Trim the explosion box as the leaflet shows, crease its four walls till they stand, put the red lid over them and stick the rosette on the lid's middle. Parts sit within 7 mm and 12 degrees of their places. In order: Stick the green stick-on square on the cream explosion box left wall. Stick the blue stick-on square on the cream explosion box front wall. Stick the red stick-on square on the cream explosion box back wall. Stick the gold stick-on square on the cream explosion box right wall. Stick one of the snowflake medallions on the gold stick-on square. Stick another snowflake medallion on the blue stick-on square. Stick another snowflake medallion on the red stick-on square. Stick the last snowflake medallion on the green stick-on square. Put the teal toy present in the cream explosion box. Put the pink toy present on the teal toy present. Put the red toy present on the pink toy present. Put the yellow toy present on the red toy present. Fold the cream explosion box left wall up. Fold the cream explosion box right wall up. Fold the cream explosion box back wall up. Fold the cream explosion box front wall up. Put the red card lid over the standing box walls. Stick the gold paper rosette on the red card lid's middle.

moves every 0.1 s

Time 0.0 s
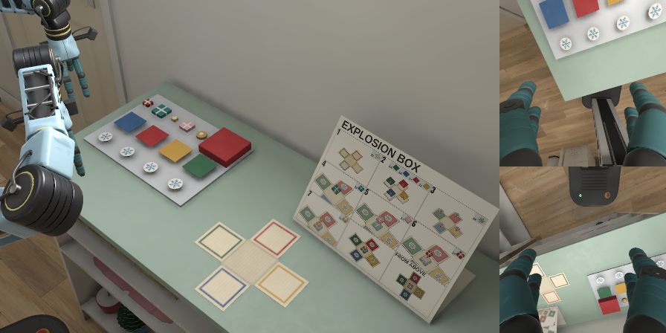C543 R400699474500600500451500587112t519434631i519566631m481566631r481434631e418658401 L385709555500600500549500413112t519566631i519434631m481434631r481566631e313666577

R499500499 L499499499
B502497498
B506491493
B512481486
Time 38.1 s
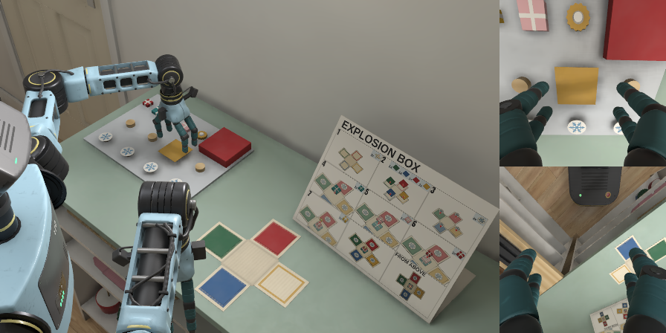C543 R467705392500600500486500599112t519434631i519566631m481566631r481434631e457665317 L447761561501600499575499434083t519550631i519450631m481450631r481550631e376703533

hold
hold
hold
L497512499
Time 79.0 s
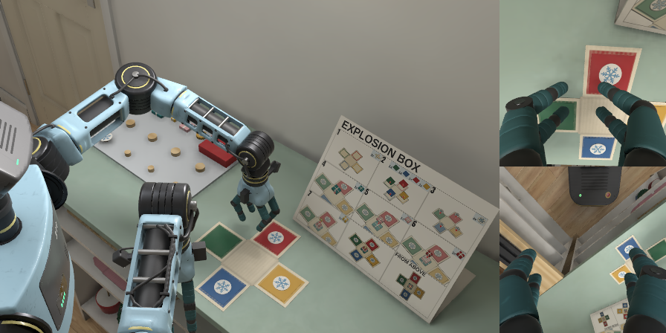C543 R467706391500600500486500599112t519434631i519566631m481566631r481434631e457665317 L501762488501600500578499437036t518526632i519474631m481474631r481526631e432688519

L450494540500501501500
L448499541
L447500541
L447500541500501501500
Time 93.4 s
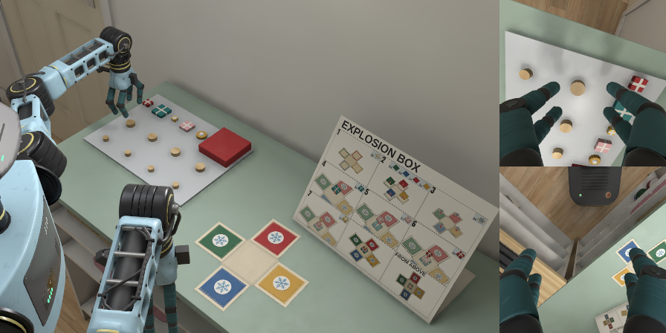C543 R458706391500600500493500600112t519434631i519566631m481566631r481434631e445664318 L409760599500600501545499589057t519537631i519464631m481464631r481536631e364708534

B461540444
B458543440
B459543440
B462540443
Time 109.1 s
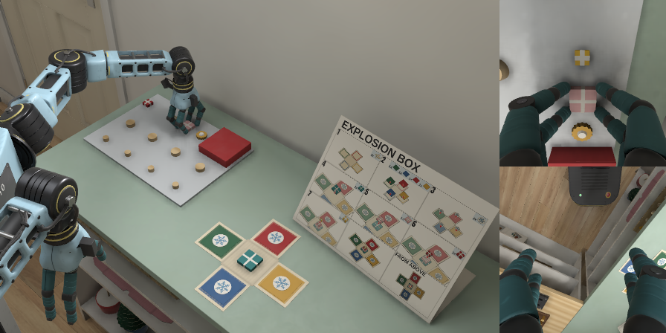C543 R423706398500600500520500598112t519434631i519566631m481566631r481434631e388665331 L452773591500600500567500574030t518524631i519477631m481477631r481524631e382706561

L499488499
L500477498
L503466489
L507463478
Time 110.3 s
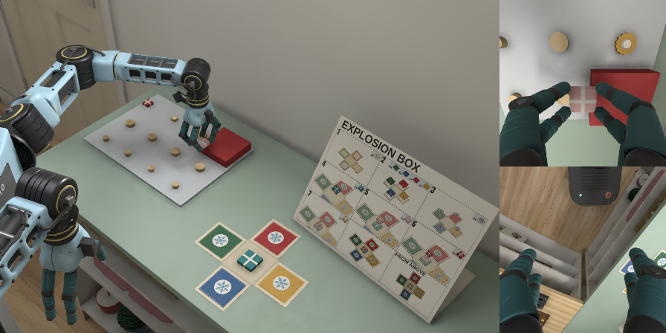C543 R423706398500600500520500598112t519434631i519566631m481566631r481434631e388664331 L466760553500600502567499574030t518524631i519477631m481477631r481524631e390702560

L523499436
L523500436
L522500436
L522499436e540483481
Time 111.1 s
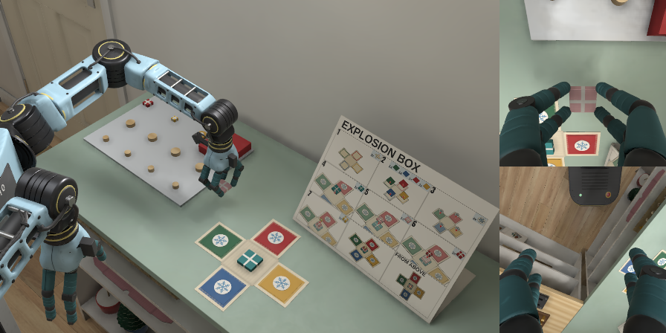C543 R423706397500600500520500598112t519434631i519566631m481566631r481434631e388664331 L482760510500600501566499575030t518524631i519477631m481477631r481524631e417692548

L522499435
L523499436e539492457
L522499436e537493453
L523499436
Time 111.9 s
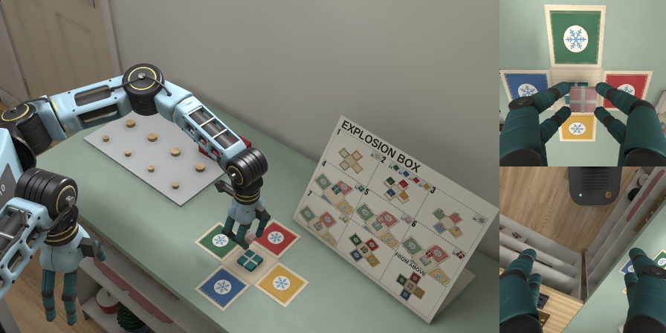C543 R423706397500600500520500598112t519434631i519566631m481566631r481434631e388664331 L497761468499600501566500575030t518524631i519477631m481477631r481524631e440690516

L505512484
hold
hold
L499500500
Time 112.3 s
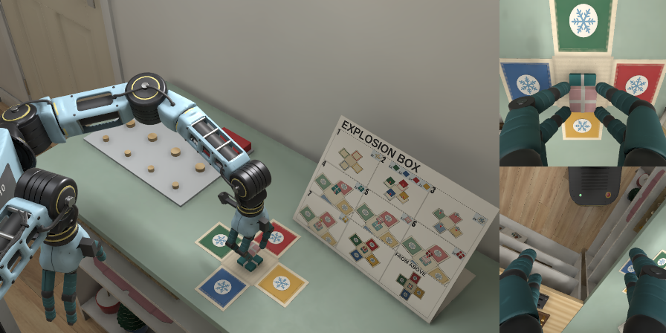C543 R423706397500600500520500598112t519434631i519566631m481566631r481434631e388664331 L498764464500600501566500575030t518524631i519477631m481477631r481524631e441691512

hold
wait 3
L498500501
hold
hold
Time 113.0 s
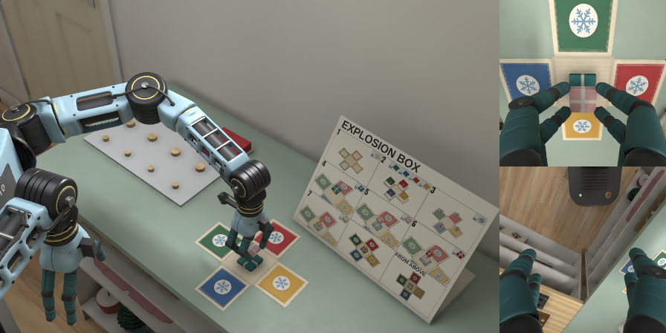C543 R423706397500600500520500598112t519434631i519566631m481566631r481434631e388664331 L498764464500600500566500575030t518524631i519477631m481477631r481524631e441691512

L499499500
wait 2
L499508500
L499517500499500500500
L499522500
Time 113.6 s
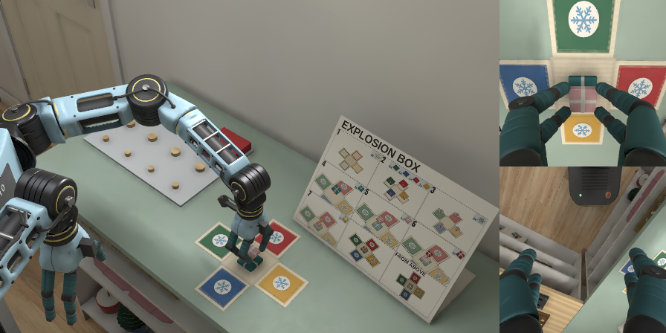C543 R423706397500600500520500598112t519434631i519566631m481566631r481434631e388664331 L498768464500600500566500575030t518524631i519477631m481477631r481524631e441693512

L499520500t500496499i499505499m499505499r499494499
L499513500t500499500i500502500m500502500r500498500
Lt500501500i500499500m500499500r500501500
Lt500503500i500497500m500497500r500503500
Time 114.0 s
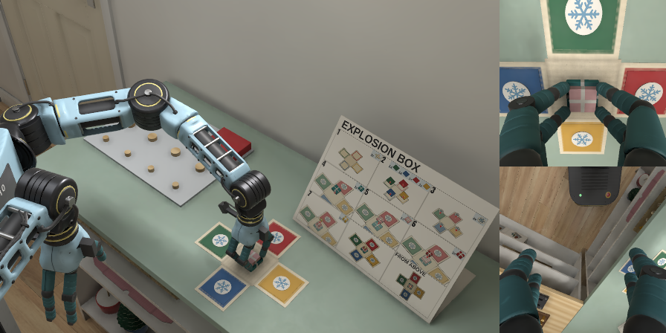C543 R423706397500600500520500598112t519434631i519566631m481566631r481434631e388664331 L498772464500600500566500575033t518525631i519476631m481475631r481525631e442695511

Lt500505500i500495500m500495500r500505500
hold
hold
Li500498500
L498498500
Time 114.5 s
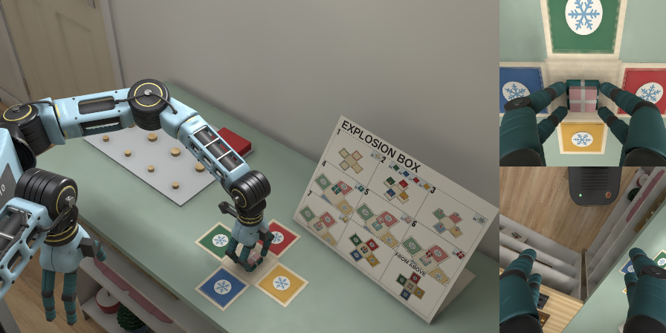C543 R423706397500600500520500598112t519434631i519566631m481566631r481434631e388664331 L498772464500600500566500575041t518529631i519472631m481471631r481529631e442695511

L498492497
L498486492
L497486482
L496492475
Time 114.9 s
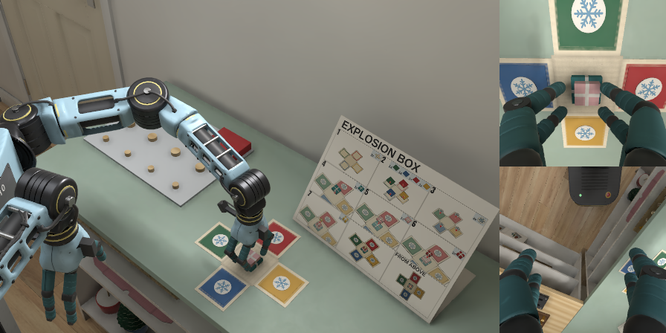C543 R423706397500600500520500598112t519434631i519566631m481566631r481434631e388664331 L498769462500600499566500575042t518529631i519471631m481471631r481529631e442694510

L496501478
L497507485
L498507493
hold
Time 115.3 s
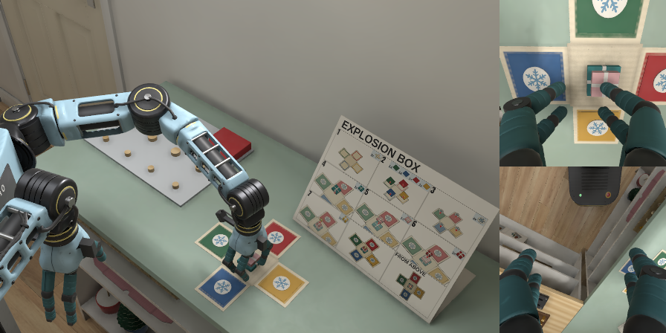C543 R423706397500600500520500598112t519434631i519566631m481566631r481434631e388664331 L497770456500600500566500575042t519529631i519471631m481471631r481529631e443695506

hold
hold
hold
L498489503
L496476508i500501500m500501500r500499500
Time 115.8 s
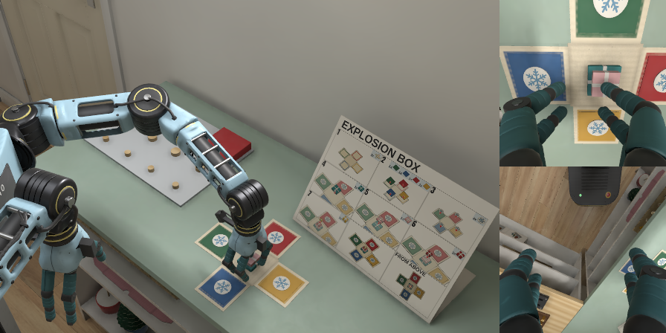C543 R423706397500600500520500598112t519434631i519566631m481566631r481434631e388664331 L497770456500600500566500575042t518530631i519471631m481471631r481529631e443694506

L489469523t500497499i500506499m500506499r500494499
L481471538t500495499i500509498m500509498r500492498e485481541
L474481552t500498500i500502500m500502500r500498500e479486551
L471491559t500495500i500506499m500506499r500494499e473490554
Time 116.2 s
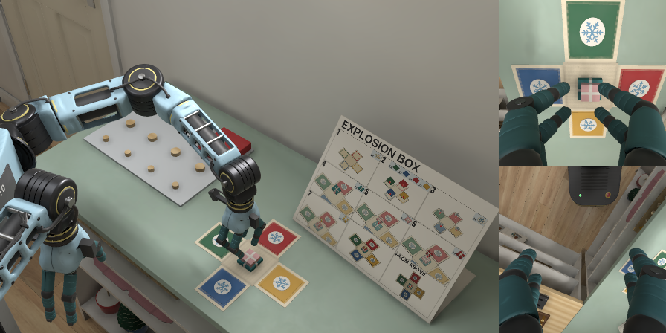C543 R423706397500600500520500598112t519434631i519566631m481566631r481434631e388664331 L492760466501600499566500575033t518526630i519477630m481477630r481523630e438688519

L470498562t500501501i500497501m500496501r500503501e470499553
L470500562i500497501e466503551
L469500561e462505548
L469500562
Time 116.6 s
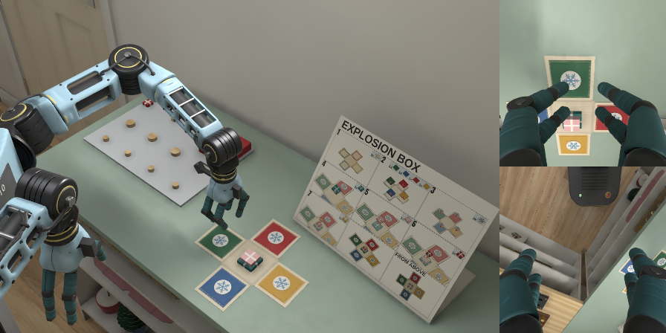C543 R423706397500600500520500598112t519434631i519566631m481566631r481434631e388664331 L483760488501600499566500575035t518526631i519475631m481474631r481525631e426688538

L469500561m500499500
L469500561
L470500561
L470500562
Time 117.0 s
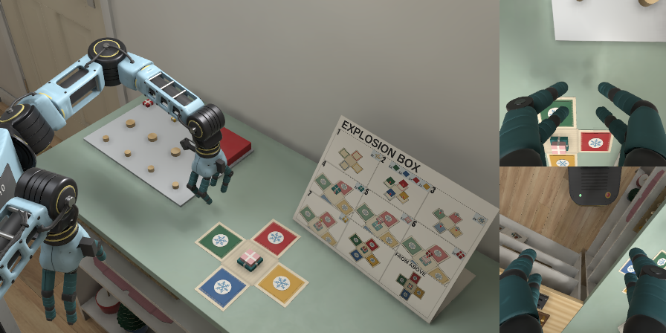C543 R423706397500600500520500598112t519434631i519566631m481566631r481434631e388665331 L473760509501600499566500575036t518527631i519474631m481473631r481526631e410693553

L470500562
L469500562
L469500561
L469500561
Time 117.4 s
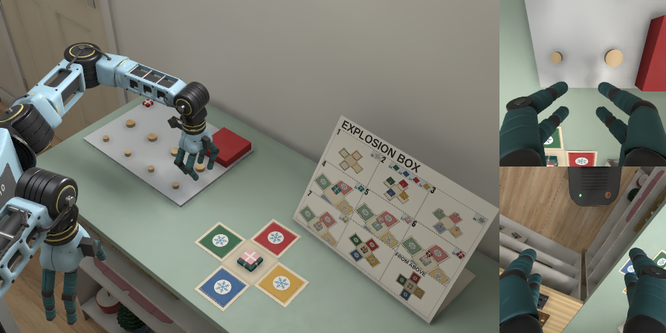C543 R423706398500600500520500598112t519434631i519566631m481566631r481434631e388665331 L463760530501600499566501575036t518527631i519474631m481473631r481526631e392701560

L470500561e457521505
L470500561e461520502
L470500561e465519499
L469500561
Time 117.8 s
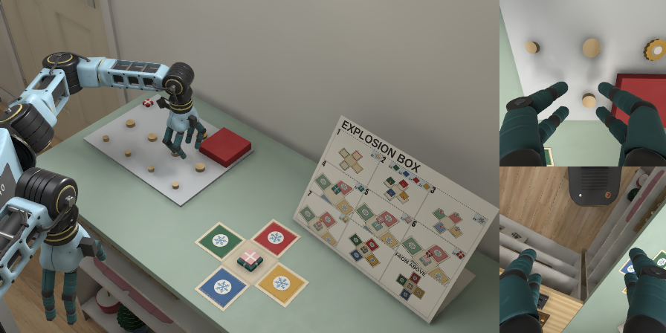C543 R423706398500600500520500598112t519434631i519566631m481566631r481434631e388665331 L454760551501600499566501575036t518527631i519474631m481473631r481526631e377708561

L469500562501501501500
L469500562
L469500562e481507497
L469500561e486504498
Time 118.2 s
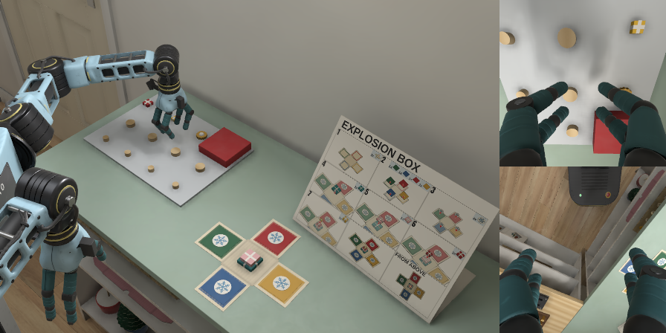C543 R423706398500600500520500598112t519434631i519566631m481566631r481434631e388664331 L444760573500600498567501574036t518527631i519474631m481473631r481526631e369711561

L469500561e489503498
L469499561e494500499
L469499561e499498500
L469499561e503495501
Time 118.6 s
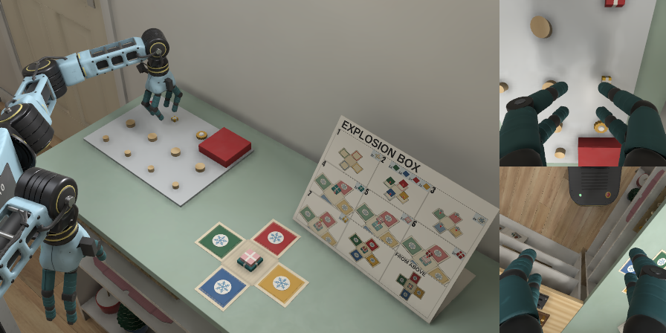C543 R423705398500600500520500598112t519434631i519566631m481566631r481434631e388664331 L434760594500600498567501574036t518527631i519474631m481473631r481526631e366712560

L469499560e509493503
L471500557e514492503
L476502547
L482505534
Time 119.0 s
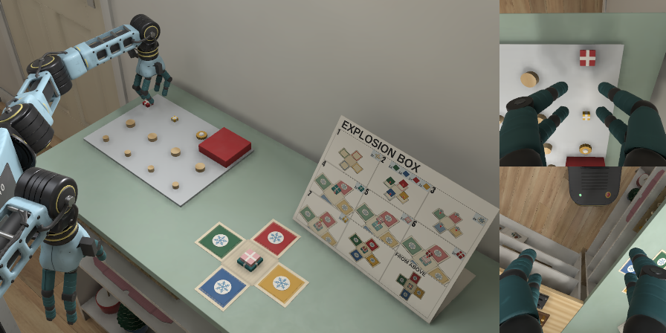C543 R423705398500600500520500598112t519434631i519566631m481566631r481434631e388665331 L425760614500600498567501574036t518527631i519474631m481473631r481526631e370710561

L489505520
hold
hold
L498499500
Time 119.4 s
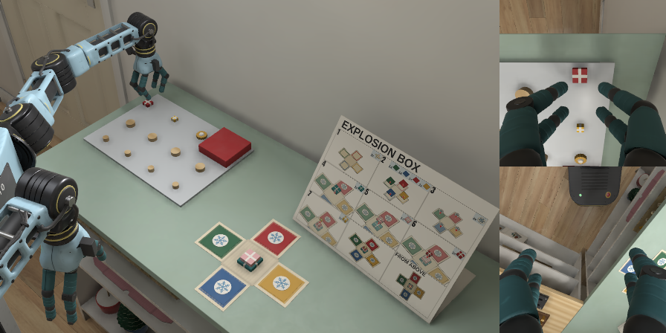C543 R423706398500600500520500598112t519434631i519566631m481566631r481434631e388665331 L423762619500600499567501574036t518527631i519474631m481473631r481526631e373709561

hold
hold
hold
L498508497501500500500
L498516496
